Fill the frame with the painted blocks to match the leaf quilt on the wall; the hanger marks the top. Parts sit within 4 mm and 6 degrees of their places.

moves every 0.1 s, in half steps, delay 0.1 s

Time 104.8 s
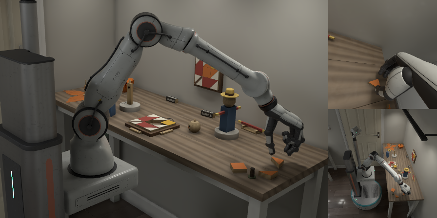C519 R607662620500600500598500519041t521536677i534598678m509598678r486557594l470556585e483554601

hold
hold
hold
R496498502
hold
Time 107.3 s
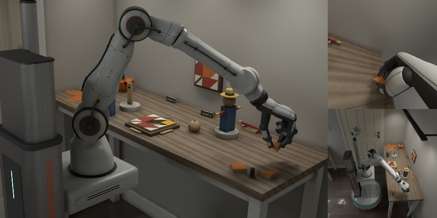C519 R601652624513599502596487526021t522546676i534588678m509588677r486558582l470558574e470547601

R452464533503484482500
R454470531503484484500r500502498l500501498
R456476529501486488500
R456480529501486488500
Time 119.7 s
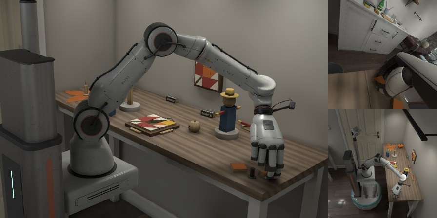C519 R592671594500600501503501400021t521546676i534589678m509589677r486557590l470556581e495562609

R498494500t501508498r500500496l501501497
R496474500r500501496l501501497
R492452506500500496500t501509498m500496499r500501496l500501497
R472444528499500484500i499495499r500501496l500501497
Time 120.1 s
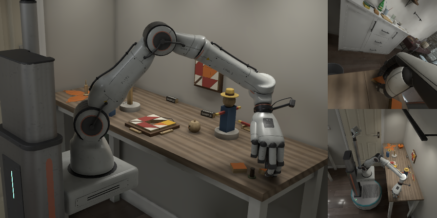C519 R592666594501600501503501400021t521545676i534588677m509588677r486558586l470557577e492560609

R449446553500500472500
R428454576502502468500r500501496l500501497
R421466585504502470500
R417476591507500474500
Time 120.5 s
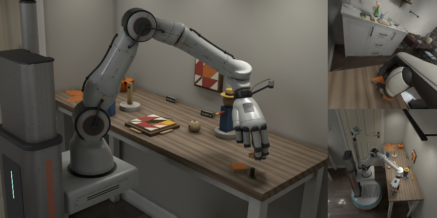C519 R580656609524597502503501400021t521546676i534588678m509588678r486559581l469559573e472549610

R417482593511500477500r499502498l500501499
R417486593513500481500
R419488591513500485500
R419490593515498489500
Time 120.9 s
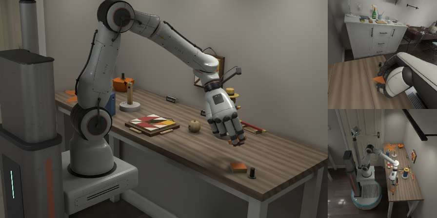C519 R563653629540591509503508400021t521546676i534588678m509588678r485560580l469560572e455544609

R421492593516498495500
R421494593516498501500
R423496590516498503500
R423498592516496507500
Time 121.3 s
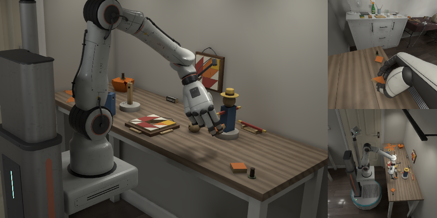C519 R546651650543588519504519402021t521546676i534588678m509588678r485560580l469560572e447542607

R423498594515496511500
R427498594511496515500
R427502594507496520500
R427504594505498522500
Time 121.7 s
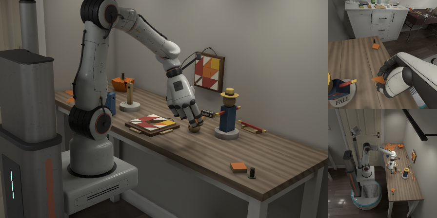C519 R529651670535590526504526403021t521546676i534588678m509588678r485560580l469560572e447543610

R425506598501498524500
R429508596497498524500
R429510598491498525500
R429514598487498525500
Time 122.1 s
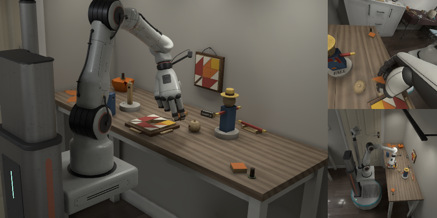C519 R512653691520595522500523403021t521546676i534588678m509588678r485560580l469560572e451546624

R431520598483498525500
R437528590479498523500
R446532577479500521500
R463536552483500515500
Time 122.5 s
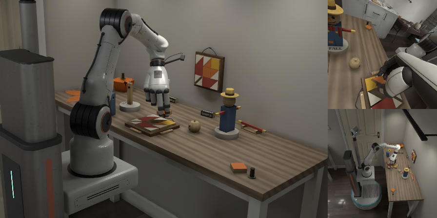C519 R497658709505600506497506400021t521546676i534588678m509588678r485560580l469560572e457558647

R478534531489500511500
R491522515494500506500
hold
Rt500509498r500501499
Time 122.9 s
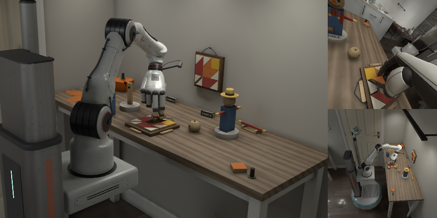C519 R494663713500600499497499400021t521546676i534588678m509588678r485560580l469560572e458565655

R500498498
hold
hold
R502498498
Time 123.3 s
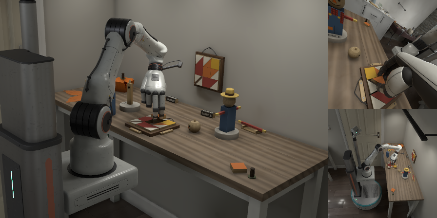C519 R494663713500600500497500400021t521546676i534588678m509588678r486561579l469560572e458565655

R504498496
hold
hold
hold
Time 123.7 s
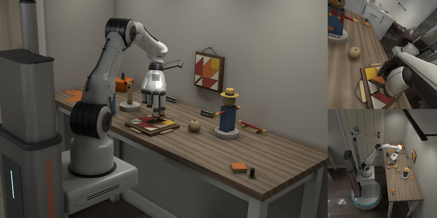C519 R494663713500600500497500400021t521546676i534588678m509588678r486561579l469560572e458565655

R500500498
R502502498
R502506498
R502508498
R500508496
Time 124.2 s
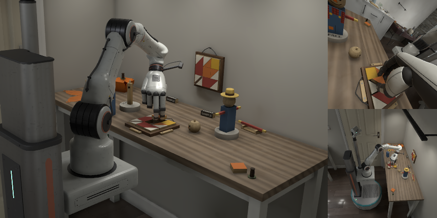C519 R495665713500600500497500400021t521546676i534588678m509588678r486561579l469560572e459565655

R500506496
R502504498
R506502502
R510498503
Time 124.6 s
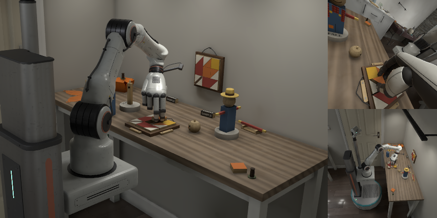C519 R495666714500600500497500400021t520546676i534588678m509588678r486561579l469560572e459566656

R498498496
hold
hold
hold
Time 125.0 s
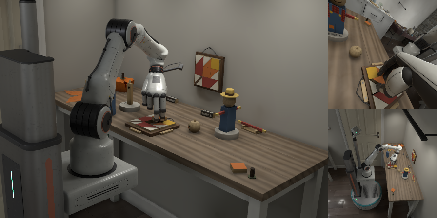C519 R495666713500600500497500400021t521546676i534588678m509588678r486561579l469560572e459566656

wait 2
R506498500
R512498501t501506499i499496499
R510498501t500502500i500499500m500499500
Rt500499500i500501500m500501500
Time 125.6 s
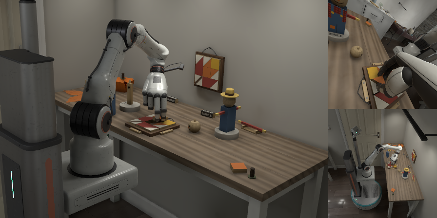C519 R497666714500600500497500400021t521546676i534588678m509588678r486561579l469560572e460567656

R500498498500498500500t500499500i500501500m500502500
Rt500498500i500502500m500502500
Rt500498500i500503500m500502500
Rt500496500i500504500m500503500
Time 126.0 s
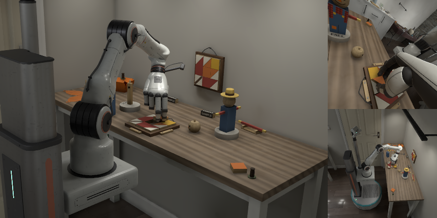C519 R497666714500600500498500400025t521544676i534590678m509590678r486561579l469560572e460567656

hold
Rt500497500i500501500
hold
Rt500500499
Rt500501500
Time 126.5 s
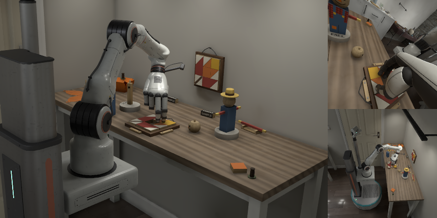C519 R497666714500600500498500400031t521541676i534593678m509593678r486561579l469560572e460567656

Rr501499502l500499502
Rt501500501r501499505l500497504
Rt501499500i499500500r501498505l500497508
R500494496t501496500i499502500m500503500r500498509
R500476494502500498500t500490500i500508500m500508500r499498507l501500504
R503454490506504496500t500486500i500513500m500513500r499499506l501500502
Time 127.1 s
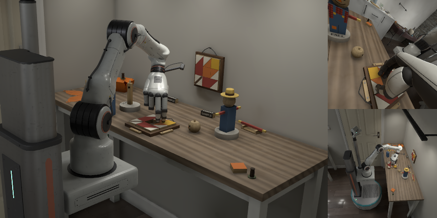C519 R497665714500600500498500400034t521539676i533594678m509595678r487558588l468556580e459566655

R518444465518512491500t500488500i500512500m500512500l501500502
R534448436527522486500r500500503l500500502
R545458411529530486500i500503500l500500502
R554468401529534484500
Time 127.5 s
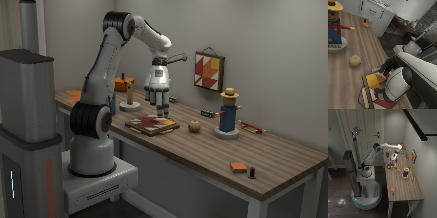C519 R502654705509599515487516402061t521526676i534607678m509608678r486557592l469557582e456552637

R560476394525538485500r500500501l501499501
R562480390521540487500l501499501
R562486392517538489500
R564490390514540491500
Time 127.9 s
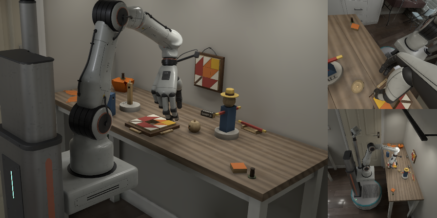C519 R517650684525592529463537414062t521525676i534608678m509608678r486557594l470556584e451544615

R564494392510540493500
R564496394506540496500
R564498396502540500500
R568500396498540504500
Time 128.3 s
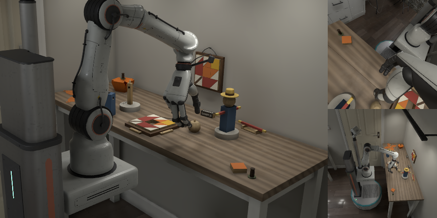C519 R531649660538589527442545433062t521525676i534608678m509608678r486557594l470556584e449543607

R568502400496540508500
R570506398495540512500
R572508400495538518500
R572512400493538522500
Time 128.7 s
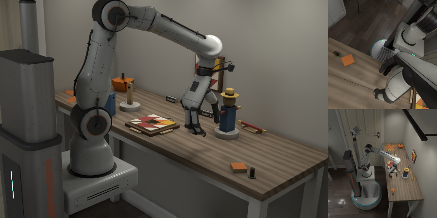C519 R546649638536592515421539453062t521525676i534608678m509608678r486557594l470556584e462545608

R573518402493538526500
R571524404494538530500
R567530410494534532500
R556536427496528530500
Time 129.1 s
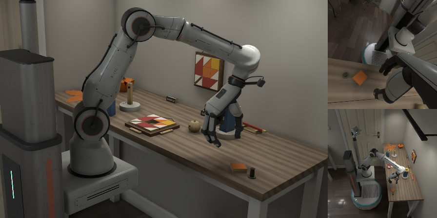C519 R561653616517598504404518477062t521525676i534608678m509608678r486557594l470556584e488557606

R539538452497520524500
R522538471497512516500
R509524489496504508500
R502508498
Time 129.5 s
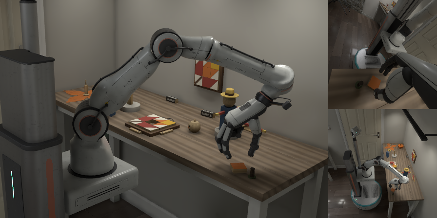C519 R568661606500600501400500490062t521525676i534608678m509608678r486557594l470556584e502569604

hold
hold
hold
hold
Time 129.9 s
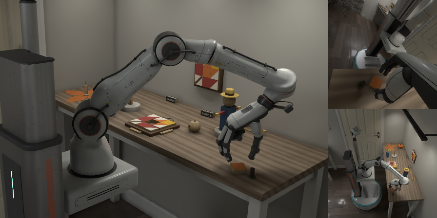C519 R568662606500600501401500490062t521525676i534608678m509608678r486557594l470556584e502569604

hold
R496498502
hold
hold
hold
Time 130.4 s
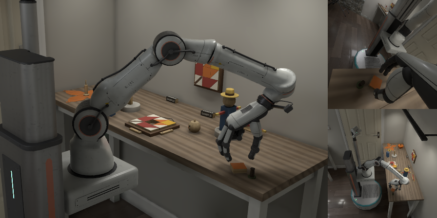C519 R568662606500600500401500490062t521525676i534608678m509608678r486557594l470556584e502569604

R498510500
R496524498
R496534498
R498532500t500503500i500497500m500497500
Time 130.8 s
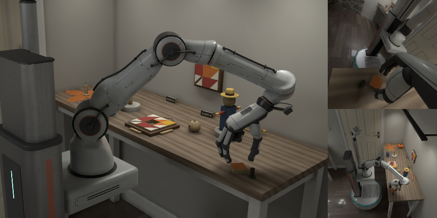C519 R568665606500600500401500490062t521525676i534608678m509608678r486557594l470556584e503570604

R498526500t500508500i500491500m500491500
R498518500t500512500i500488500m500488500
Rt500511500i500489500m500489500
R498500500t500498500i500499500m500499500
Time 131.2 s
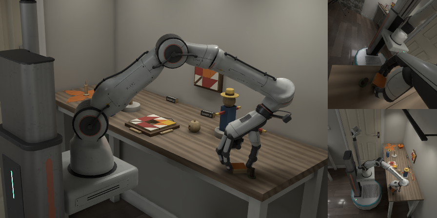C519 R568671606500600500401500490046t521532677i534599678m509599678r486557594l470556584e504571605

Rt500502499i499498499m500499499r500500499
Rt501508498i499497499m500497498r500500496l500501497
Rt501512498i499495499m500496498l501501496
Rr500500496
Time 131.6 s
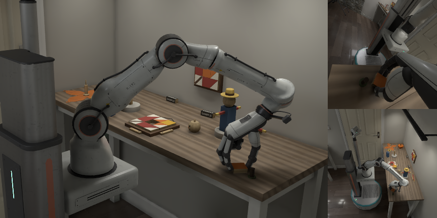C519 R568671606500600500401500490046t521532676i533599678m509599678r486557591l470556582e504571605

R498494500t501512498i500494499m499494499r500500496l501501497
R496474500500502498500r500500496l501501497
R492452504500500496500r500501496l500501497
R477444523501496486500r500501496l500501497
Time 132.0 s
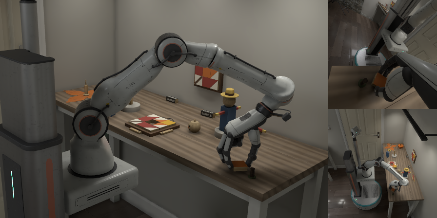C519 R567666606502600500401502490045t521532676i534598678m509598678r486557586l470558578e502569604

R458448544503492474500
R439454564504488468500r499501496l500501497
R430462576506486470500
R423470584508484471500r500501497l500501497
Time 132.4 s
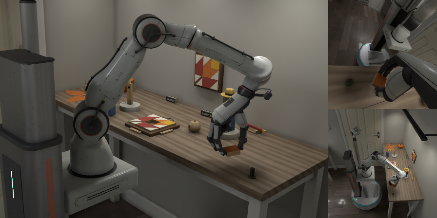C519 R557657620523597504404524482045t521532676i534598678m509598678r486558582l469559574e479552607

R421476589509482475500r500502498
R417480595511480479500
R419484595513480485500
R421488595512480491500r499502499
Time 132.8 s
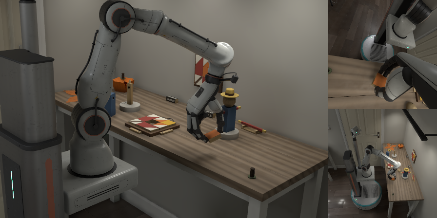C519 R540653640539591515414542472045t521532676i534598678m509598678r486560580l469559572e455543606

R423490594512480497500
R423494596510480503500
R425496594508480508500
R425498598505478510500
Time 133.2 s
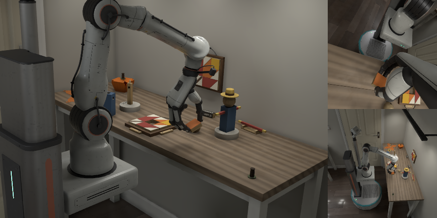C519 R523651662536589526419544462045t521532676i534598678m509598678r485561580l469559572e448542605

R427500596501480514500
R428502600495480518500
R430506600491480521500
R432512602485480521500
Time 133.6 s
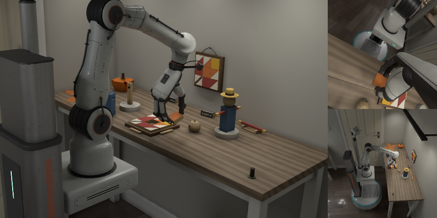C519 R506652683523594526421533449045t521532676i534598678m509598678r485561580l469559572e453544615

R432516604481480521500
R435522596477482521500
R443530585475486519500
R456536569475490515500
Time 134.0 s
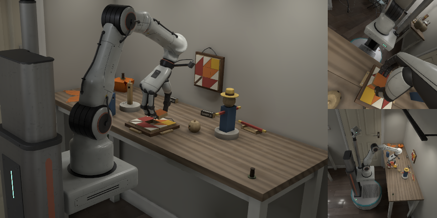C519 R491657703506599510425511434045t521532676i534598678m509598678r485561580l469559572e461554638

R474538542481494511500
R487530521490496509500
R496516506498498504500
hold
